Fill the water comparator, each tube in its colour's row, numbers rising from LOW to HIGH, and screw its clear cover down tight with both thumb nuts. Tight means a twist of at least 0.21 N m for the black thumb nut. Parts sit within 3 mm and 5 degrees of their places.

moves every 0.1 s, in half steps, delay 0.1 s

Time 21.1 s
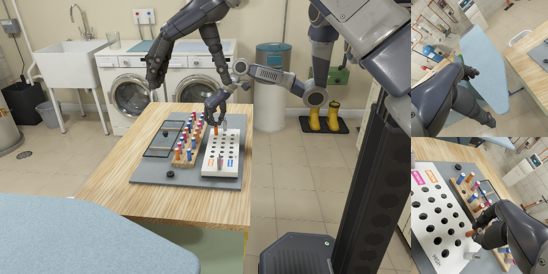C530 R502632502500600500406500465006t515534624i523552625m506559626r490543556l478542551e598605504 L489538366500600500599500485096t515512623i521394624m504394625r487393622l472396602e560533318

hold
hold
R503500503
hold
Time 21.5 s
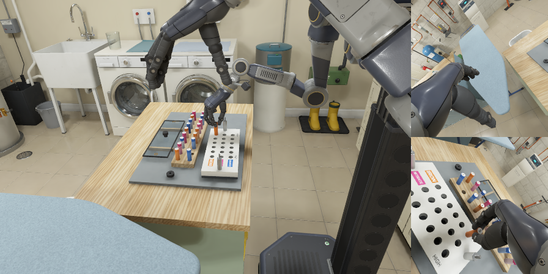C530 R502632502500600500406500465006t514534624i523552625m506559626r490543556l478542551e598605504 L489538366500600500599500485096t515512623i521394624m504394625r487393622l472396602e560533318

hold
hold
R503512500t499504499m500496498
R503524500t500501500i500499500m500499500
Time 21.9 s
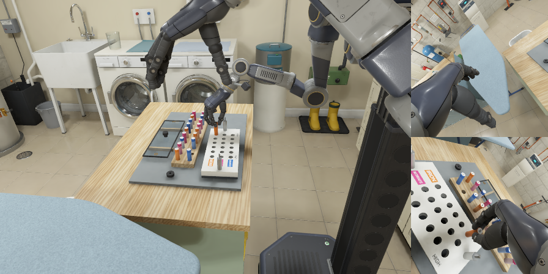C530 R502632502500600500406500465007t514534624i523552625m506559626r490543556l478542551e598605504 L489538366500600500599500485096t515512623i521394624m504394625r487393622l472396602e560533318

Rt500499500i500502500m500502500
R503500500t500497500i500503500m500503500
R504480502t500496500i500505500m500504500e498498523
R500458500t500494500i500511500m500505500r500499502l500499501e491494543
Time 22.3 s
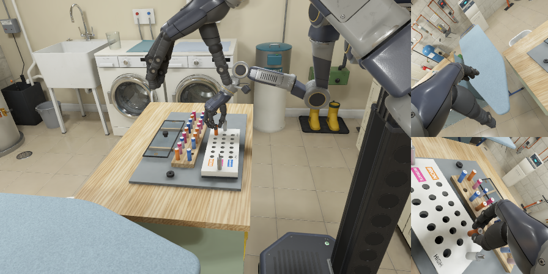C530 R502634502500600500406500465011t514531624i523554625m506562626r490543556l478542551e598605501 L489539366500600500599500485096t515512623i521394624m504394625r487393622l472396602e560533318

R492436494500496500500t500498500m500503499r500500504l501497503
R481426480500494500500r500498505l500499503
R460448460500492500500t501501500r500499503l501498504
R442476442497492500500r500500502l501499505
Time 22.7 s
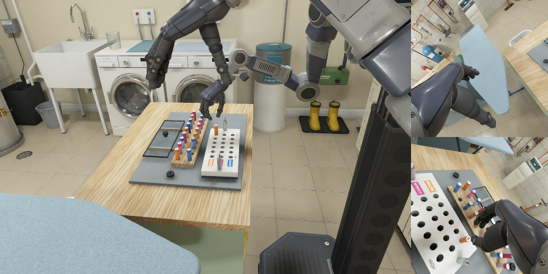C530 R499621499500600501407500462021t514528624i523564625m506565625r490541561l478540554e593602515 L490538366500600500599500485096t515512623i521394624m504394625r487393622l472396602e560533318

R434492435498492501500r500500502
R432498432498492501500
R433500433498492501500r500500502l500500501
R433500433500494503500r500500502
